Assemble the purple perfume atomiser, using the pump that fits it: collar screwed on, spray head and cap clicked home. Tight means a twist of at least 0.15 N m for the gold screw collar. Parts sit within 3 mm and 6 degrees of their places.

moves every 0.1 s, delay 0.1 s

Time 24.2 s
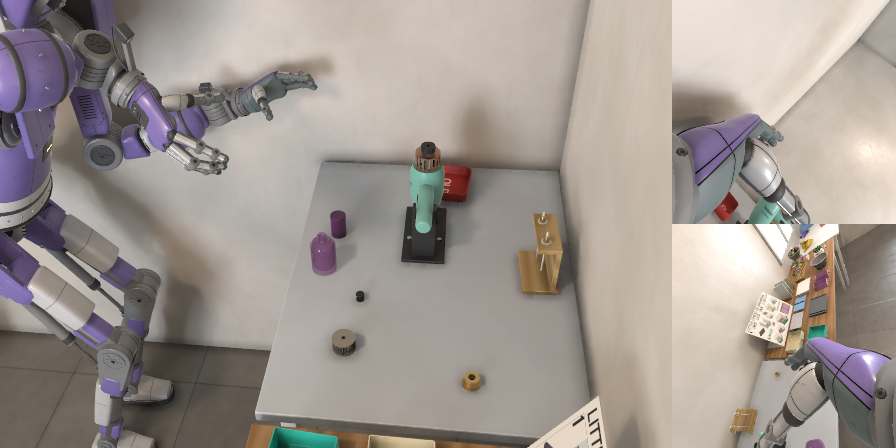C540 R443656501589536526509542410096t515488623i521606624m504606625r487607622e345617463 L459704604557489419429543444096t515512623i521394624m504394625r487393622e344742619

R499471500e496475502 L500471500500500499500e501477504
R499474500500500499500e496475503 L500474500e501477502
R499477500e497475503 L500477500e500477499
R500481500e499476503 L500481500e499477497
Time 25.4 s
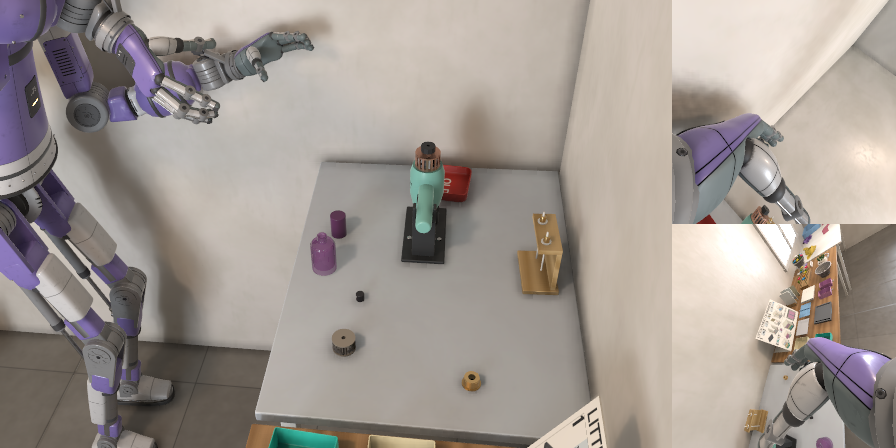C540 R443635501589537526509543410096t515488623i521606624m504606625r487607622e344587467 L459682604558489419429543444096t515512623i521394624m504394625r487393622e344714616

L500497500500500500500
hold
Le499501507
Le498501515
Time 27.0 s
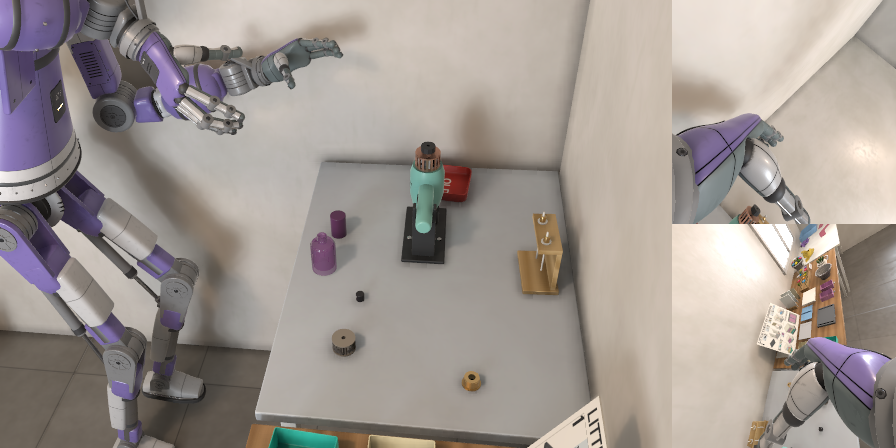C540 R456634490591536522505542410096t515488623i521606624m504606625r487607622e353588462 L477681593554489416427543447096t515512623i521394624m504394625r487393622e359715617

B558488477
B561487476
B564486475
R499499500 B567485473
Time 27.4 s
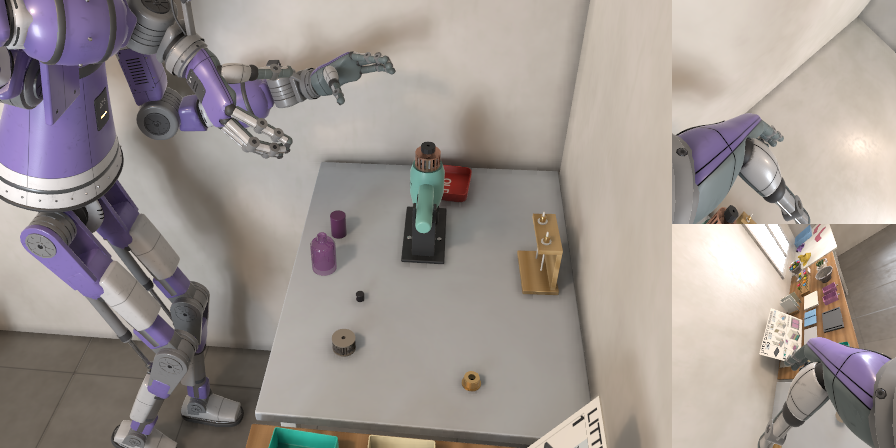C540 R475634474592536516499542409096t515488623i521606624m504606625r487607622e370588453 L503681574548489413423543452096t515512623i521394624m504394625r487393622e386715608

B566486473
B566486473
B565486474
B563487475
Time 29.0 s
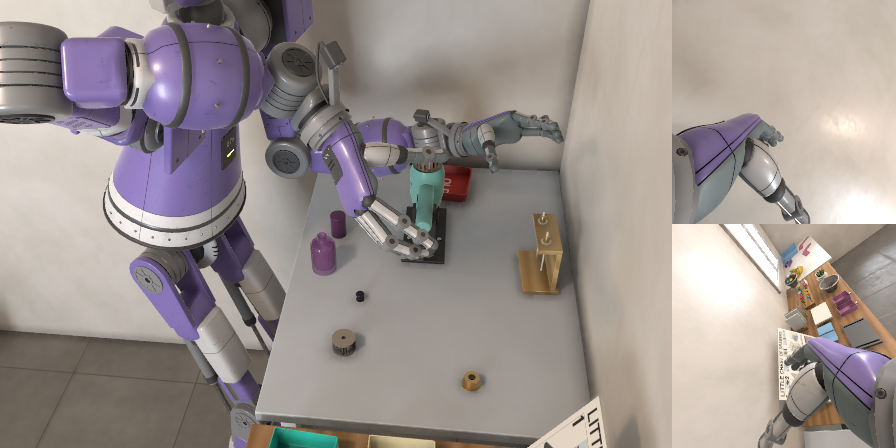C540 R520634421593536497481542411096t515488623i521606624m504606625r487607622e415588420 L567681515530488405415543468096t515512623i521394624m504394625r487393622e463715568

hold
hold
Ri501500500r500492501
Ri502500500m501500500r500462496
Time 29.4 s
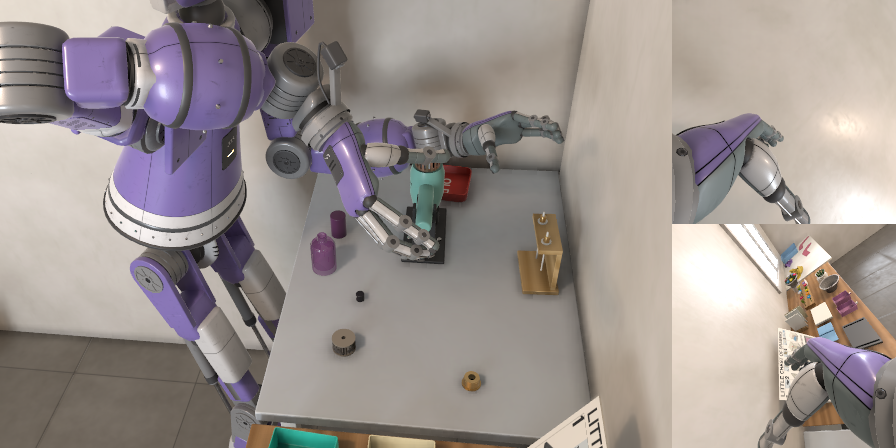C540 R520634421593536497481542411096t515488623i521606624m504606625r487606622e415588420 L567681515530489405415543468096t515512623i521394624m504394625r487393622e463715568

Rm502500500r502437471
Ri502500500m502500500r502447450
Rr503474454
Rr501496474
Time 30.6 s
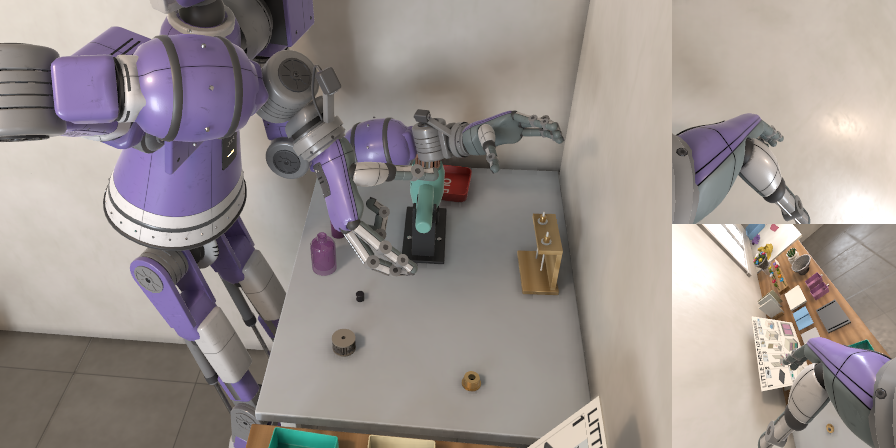C540 R515641422591541499472561426096t515489623i524605624m506606625r490540566e412592417 L567681515530489405415543468096t515512623i521394624m504394625r487393622e463715568

R485526503525508505500
R485525503525508505500
R486524505526509504500
R488522506525509504500
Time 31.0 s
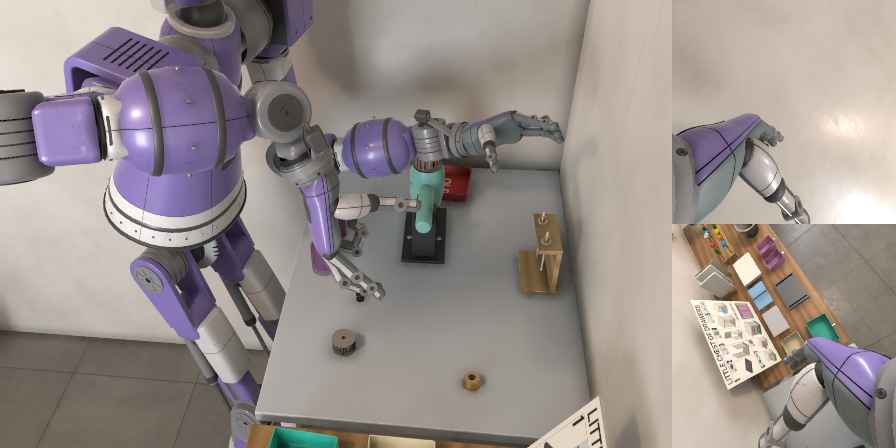C540 R508655423587548506457583463096t515489623i524605624m506606625r490540566e407601412 L567681515530489405415543468096t515512623i521394624m504394625r487393622e463715568

R489520508525509503500
R490518510525509503500
R492515511525510502500
R493514512525510502500
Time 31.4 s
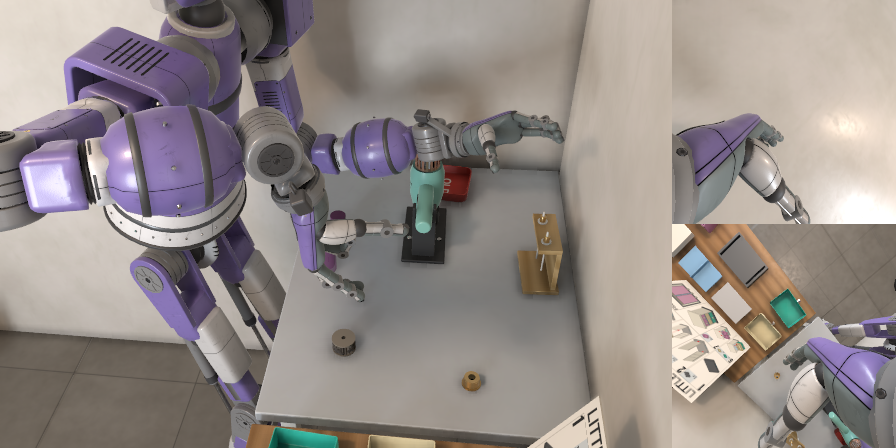C540 R503663427586549512450587503096t515489623i524605624m506606625r490540566e403612408 L567681515530489405415543468096t515512623i521394624m504394625r487393622e463715568

R494512514525510502500
R495511514525511502500
R496511514525512502500
R496510514524512502500
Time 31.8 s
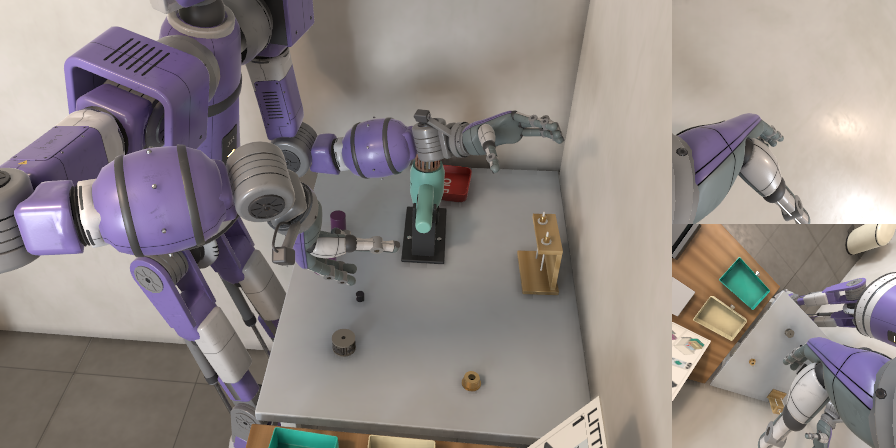C540 R500668433587547516451578539096t515489623i524605624m506606625r490540566e400624406 L567681515530489405415543468096t515512623i521394624m504394625r487393622e463715568

R497509513524512502500
R499509512524512502500
R500509511524513502500
R501509510523513502500
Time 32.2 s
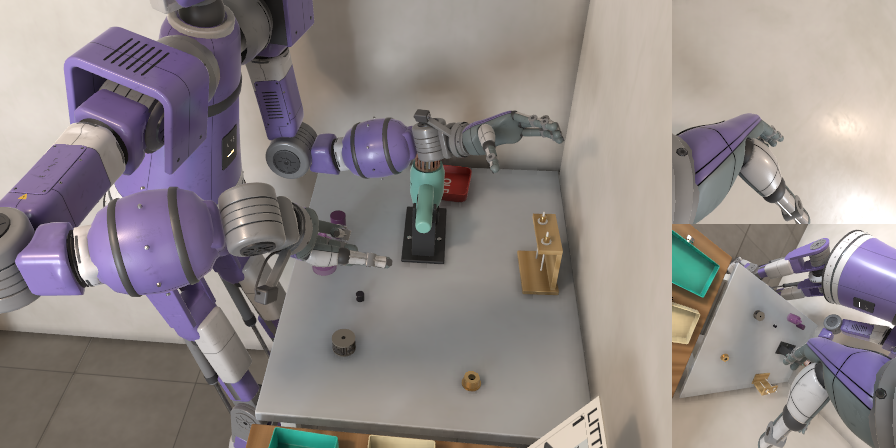C540 R499672439588544516460551576096t515489623i524605624m506606625r490540566e396638406 L567681515530489405415543468096t515512623i521394624m504394625r487393622e463715568

R502509510523514503500e492528506
R502509509523514504500
R502509509523514504500
R503510508522514505500
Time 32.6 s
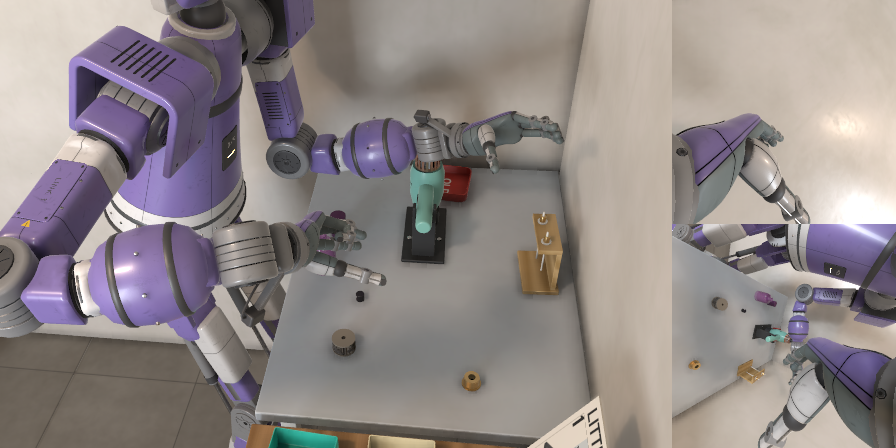C540 R500676443589544513475522594096t515489623i524605624m506606625r490540566e393652408 L567682515530489405415543468096t515512623i521394624m504394625r487393622e463715568

R502514508522514506500
R502515509522514506500
R502516509522514507500
R502518508522514509500
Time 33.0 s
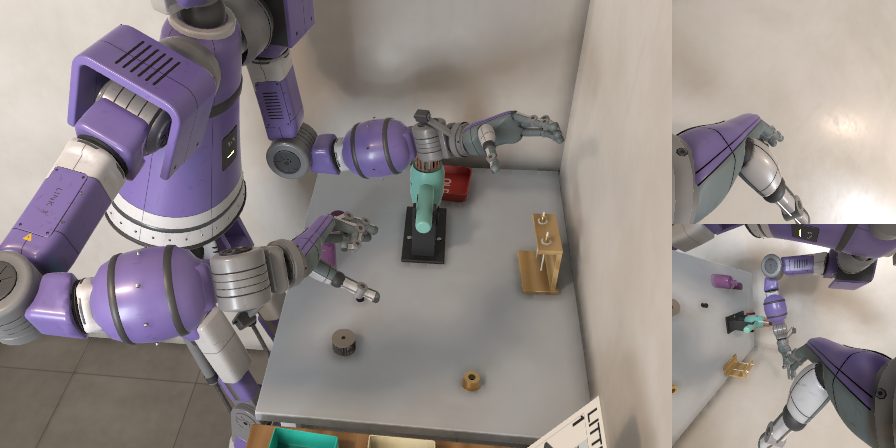C540 R501681446587549510496488599096t515489623i524605624m506606625r490540566e389660412 L567681515530489405415543468096t515512623i521394624m504394625r487393622e463715568

R502521508521513509500
R502523508522513510500
R501524509521513510500
R500526511520513511500
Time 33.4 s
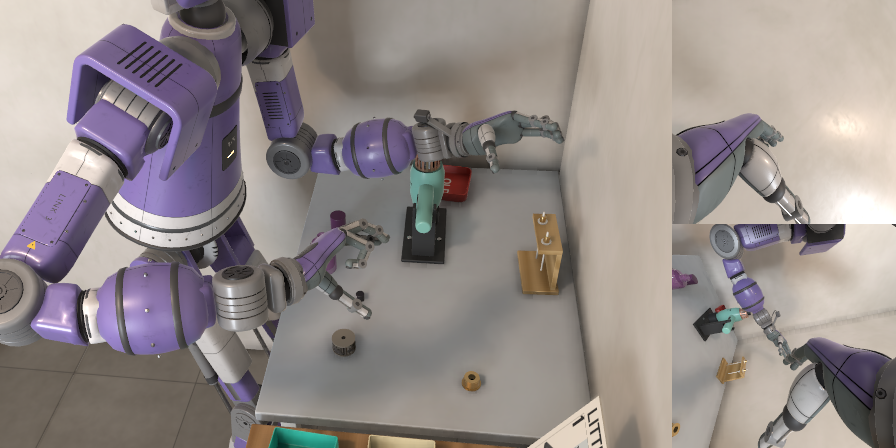C540 R501692450580560510523454586096t515489623i524605624m506606625r490540566e387665415 L567681515530489405415543468096t515512623i521394624m504394625r487393622e463715568

R499528514520511513500
R499528516520510514500
R498530518520510515500
R496532521520509516500
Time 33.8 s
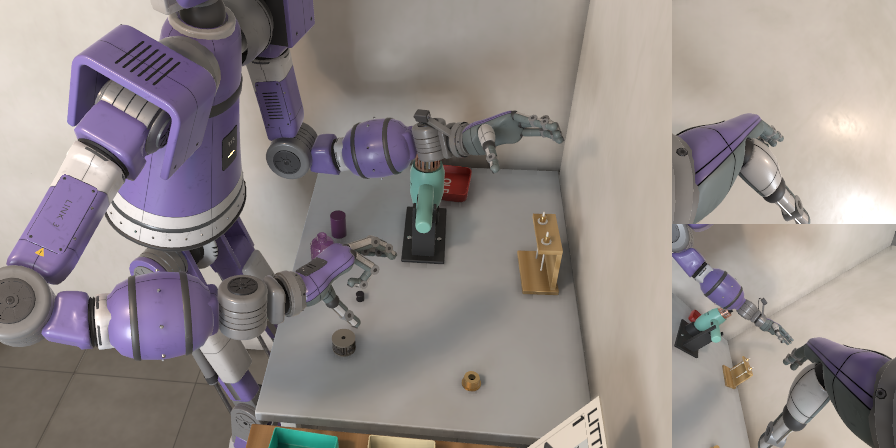C540 R500705457568571517548439563096t515489623i524605624m506606625r490540566e387669416 L567681515530489405415543468096t515512623i521394624m504394625r487393622e463715568

R494534524520508517500
R493534527520508517500
R492533530520506517500
R491533534519503519500
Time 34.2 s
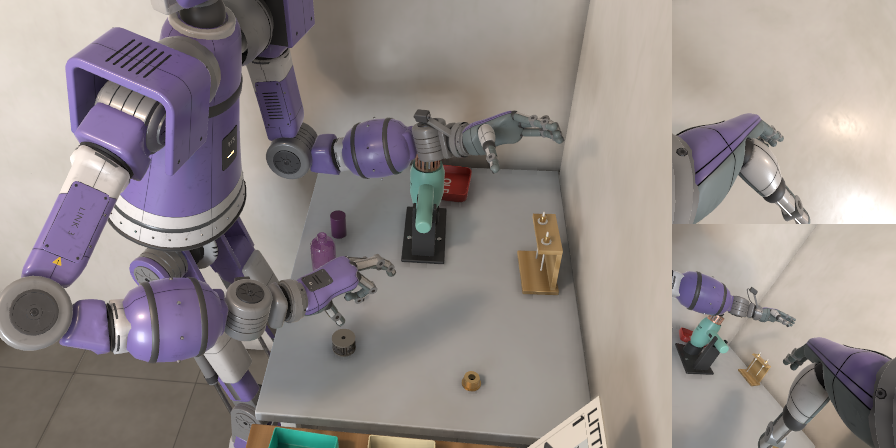C540 R497720469551579533571439536096t515489623i524605624m506605625r490540566e391672416 L567681515530489405415543468096t515512623i521394624m504394625r487393622e463715568

R489532537518501520500
R487529539517499520500
R486528542518499520500
R485526543519500520500
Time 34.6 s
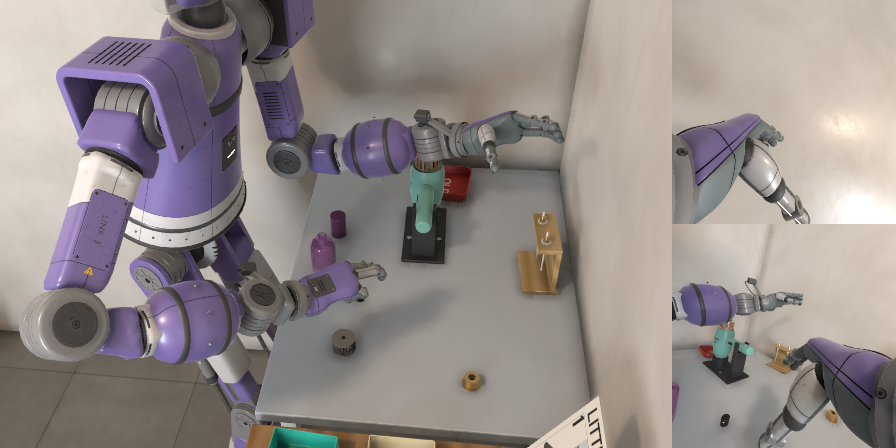C540 R491734486528580554587456521096t515489623i524605624m506605625r490540566e401676415 L567681515530489405415543468096t515512623i521394624m504394625r487393622e463715568

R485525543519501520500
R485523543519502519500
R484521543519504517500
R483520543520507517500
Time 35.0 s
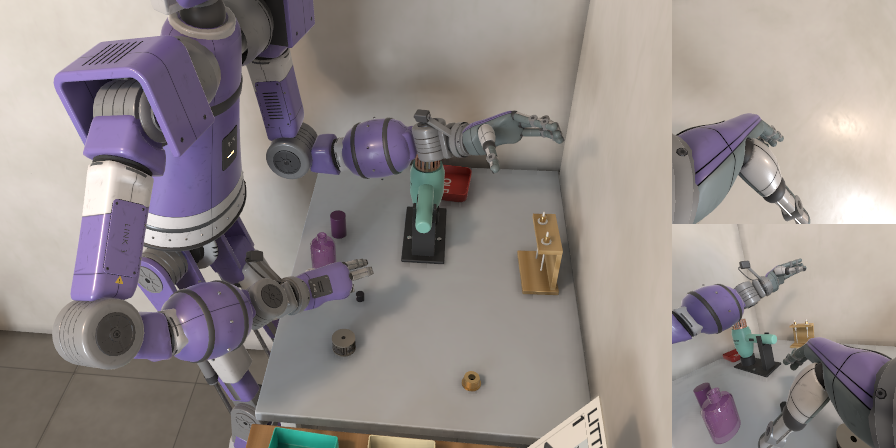C540 R484743503509568572597476510096t515489623i524605624m506605625r490540566e409685419 L567681515530489405415543468096t515512623i521394624m504394625r487393622e463715568

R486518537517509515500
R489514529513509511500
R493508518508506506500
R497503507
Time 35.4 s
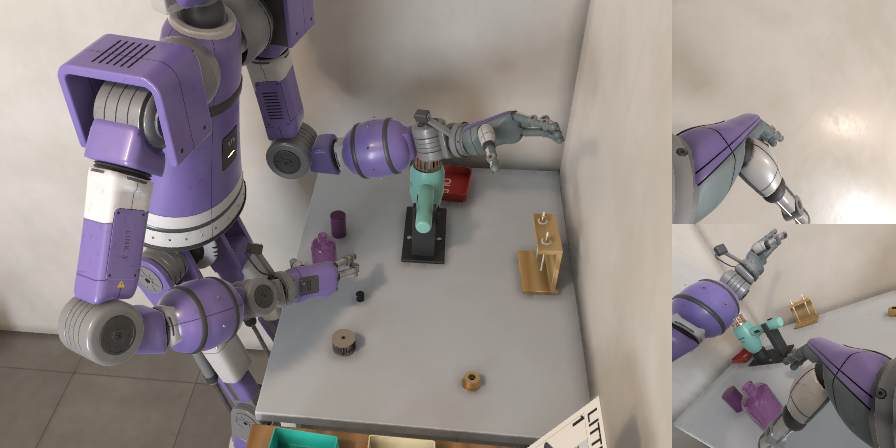C540 R477750521506548588600499494096t515489623i524605624m506605625r490540566e403697432 L567681515530489405415543468096t515512623i521394624m504394625r487393622e463715568

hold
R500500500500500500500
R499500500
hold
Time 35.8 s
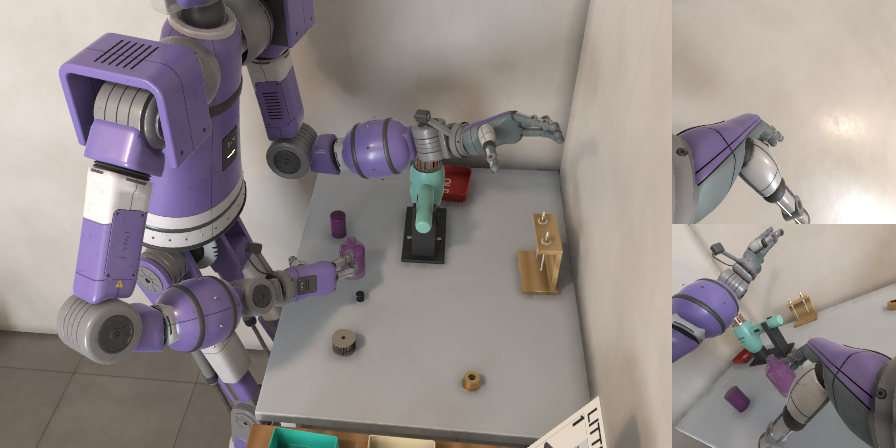C540 R477751522506547588600500493096t515489623i524605624m506605625r490540566e402698434 L567681515530489405415543468096t515512623i521394624m504394625r487393622e463715568

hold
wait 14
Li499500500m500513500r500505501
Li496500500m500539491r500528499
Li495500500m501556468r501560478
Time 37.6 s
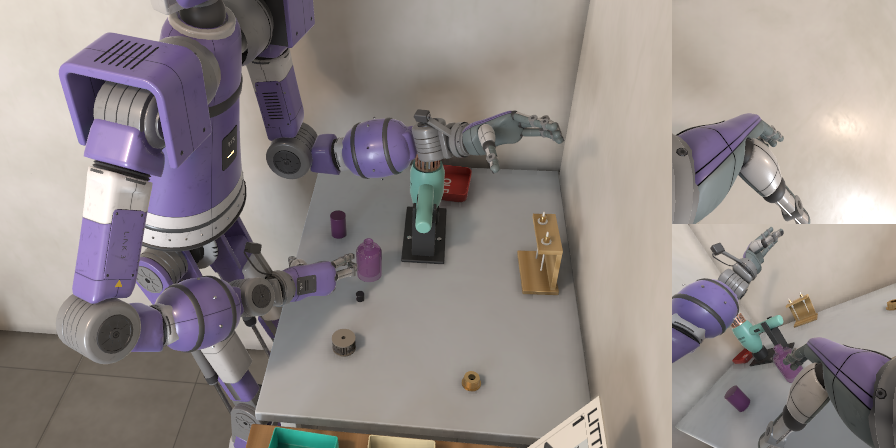C540 R477751522506547588600500493096t515489623i524605624m506605625r490540566e401698434 L567681515530489405415543468096t515512623i521394624m504397625r487394622e463715568

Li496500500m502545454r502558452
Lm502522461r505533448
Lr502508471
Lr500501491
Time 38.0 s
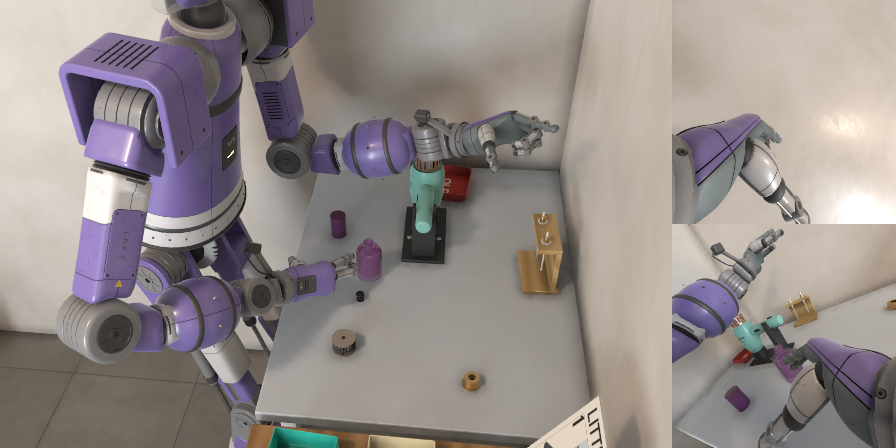C540 R477751522506547588600500493096t515489623i524605624m506605625r490540566e401698434 L567681515530489405415543468072t515512623i516395624m506456581r490460578e463715568

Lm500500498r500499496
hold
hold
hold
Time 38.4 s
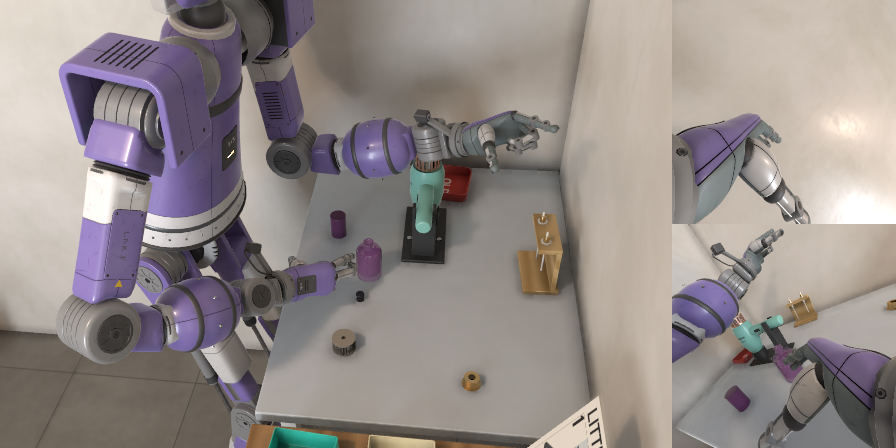C540 R477751522506547588600500493096t515489623i524605624m506605625r490540566e401698434 L567681515530489405415543468072t515512623i516395624m506456575r490460566e463715568

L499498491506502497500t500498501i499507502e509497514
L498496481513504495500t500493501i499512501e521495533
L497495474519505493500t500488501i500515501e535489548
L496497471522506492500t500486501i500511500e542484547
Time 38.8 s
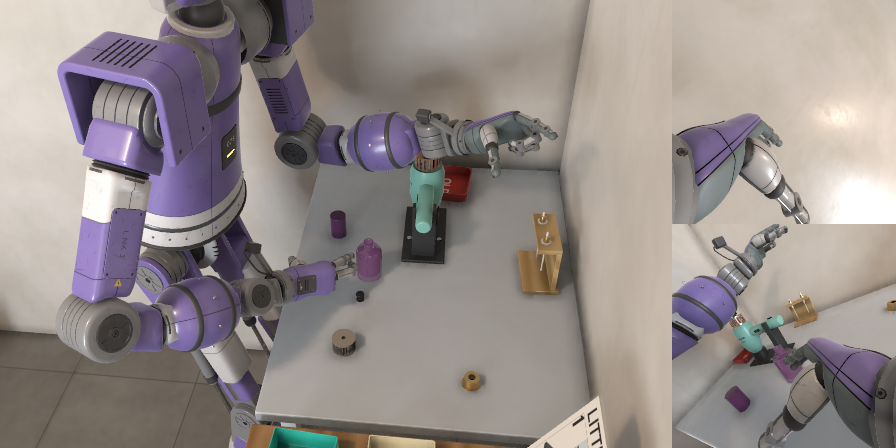C540 R477751522506547588600500493096t515489623i524605624m506605625r490540566e401698434 L567681509526500403417551478063t515509624i515405626m506456574r490460566e467714575

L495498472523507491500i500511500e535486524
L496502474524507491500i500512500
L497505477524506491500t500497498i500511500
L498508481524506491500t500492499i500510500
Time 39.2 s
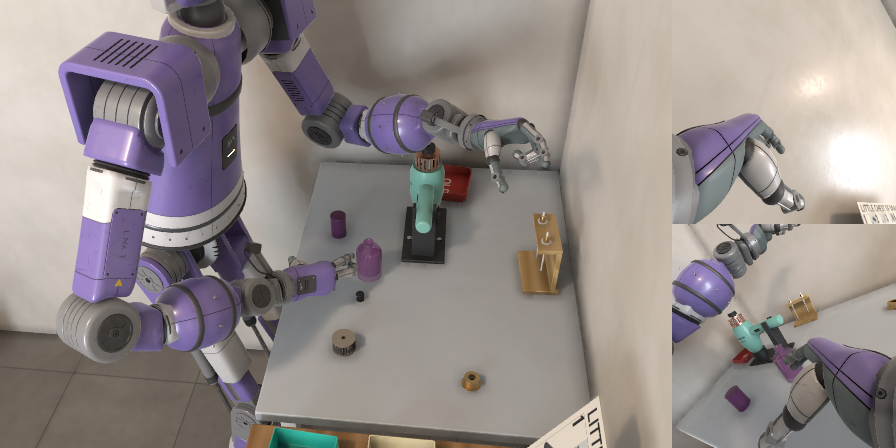C540 R477751522506547588600500493096t515489623i524605624m506605625r490540566e401698434 L565682497518532407423564507043t515496625i515420625m506456574r490460566e481709586

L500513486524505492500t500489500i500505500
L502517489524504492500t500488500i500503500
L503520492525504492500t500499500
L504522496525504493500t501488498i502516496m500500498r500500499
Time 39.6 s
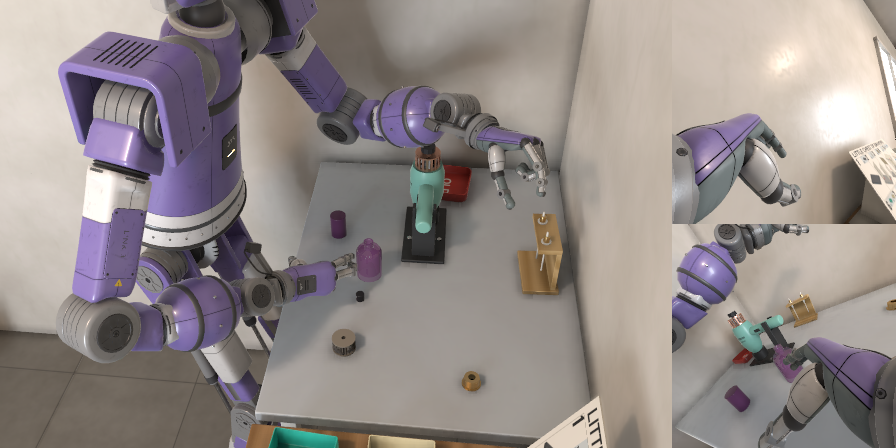C540 R477751522506547588600500493096t515489623i524605624m506605625r490540566e401698434 L565689491518562423433564536027t515484624i515427626m506457574r490460566e490706584

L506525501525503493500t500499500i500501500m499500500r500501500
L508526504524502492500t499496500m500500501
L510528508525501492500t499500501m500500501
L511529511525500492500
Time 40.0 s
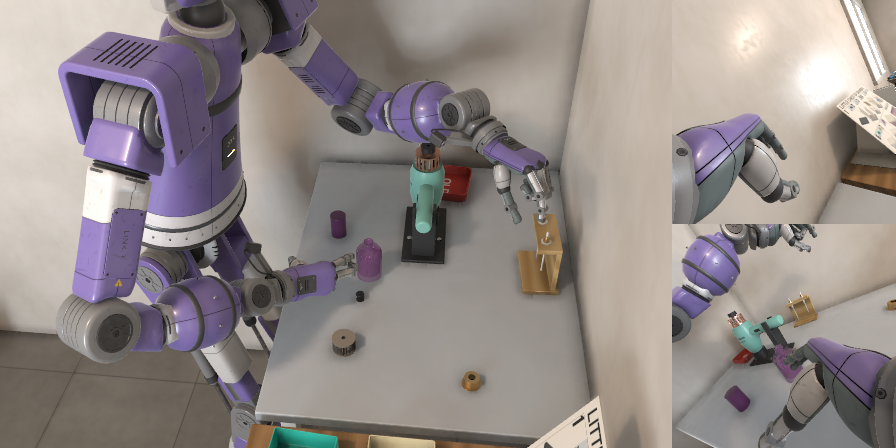C540 R477751522506547588600500493096t515489623i524605624m506605625r490540566e401698434 L568702493523584450441552561022t515480624i516429625m506457574r490460566e497701585

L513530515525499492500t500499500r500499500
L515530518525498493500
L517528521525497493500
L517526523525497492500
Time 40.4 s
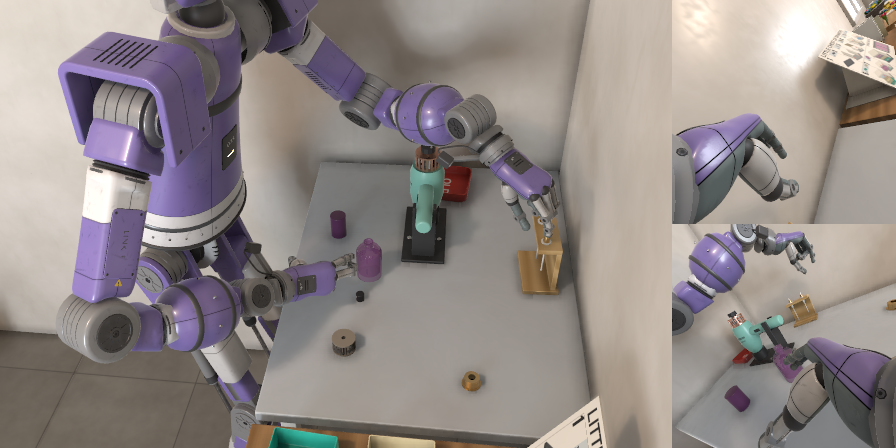C540 R477751522506547588600500493096t515489623i524605624m506605625r490540566e401698434 L574714501532593481444534575022t515479624i515428626m506457574r490460566e502698585

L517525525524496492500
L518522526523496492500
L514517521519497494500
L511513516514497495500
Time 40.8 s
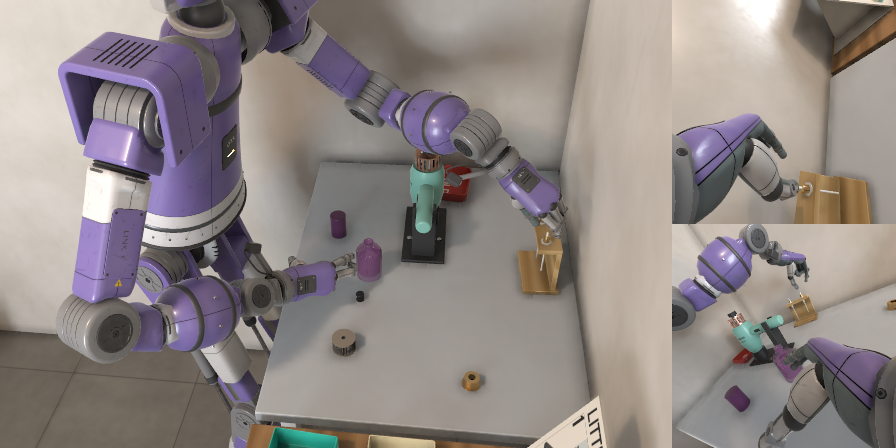C540 R477751522506547588600500493096t515489623i524605624m506605625r490540566e401698434 L583725515543588521442509581022t515479624i515428626m506457574r490460566e505696583

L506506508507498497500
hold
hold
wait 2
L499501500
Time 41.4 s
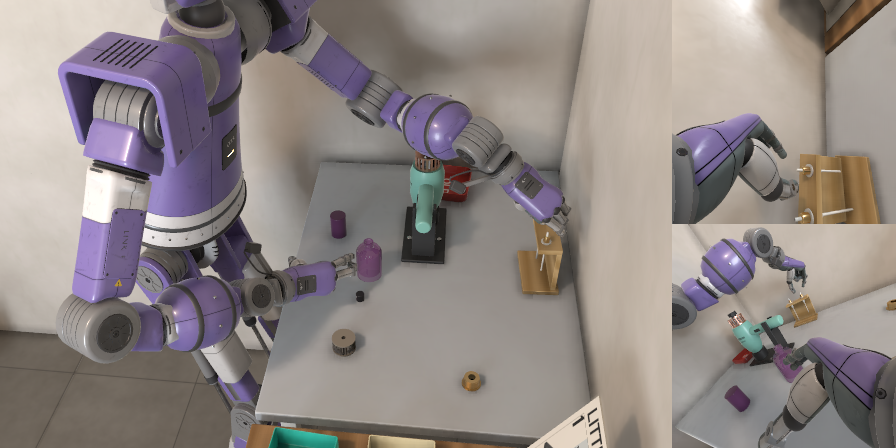C540 R477751522506547588600500493096t515489623i524605624m506605625r490540566e401698434 L585727518545584530440504580022t515479624i515428626m506457574r490460566e505696582

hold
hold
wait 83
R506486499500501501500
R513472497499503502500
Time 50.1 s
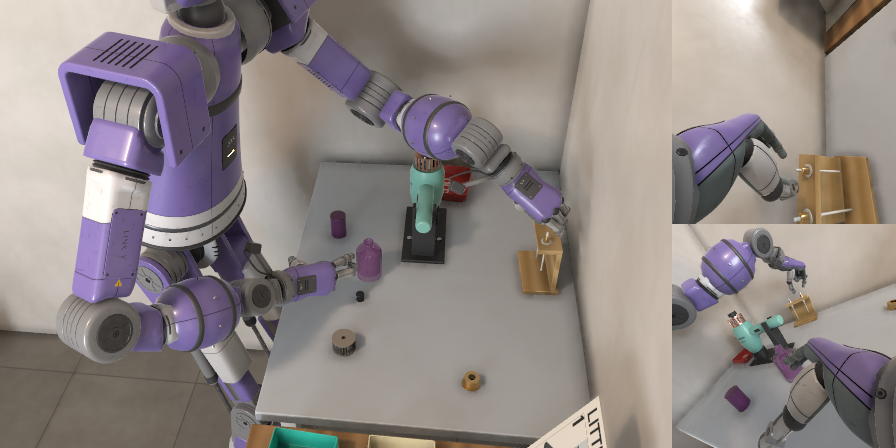C540 R477751522506547588600500493096t515489623i524605624m506605625r490540566e401698434 L585728518545584530440504580022t515479624i515428626m506457574r490460566e505696583

R522467493498507502500e516490483
R529473491499509502500e517495490
R532498492500510500500e509509508
R531525493501510498500
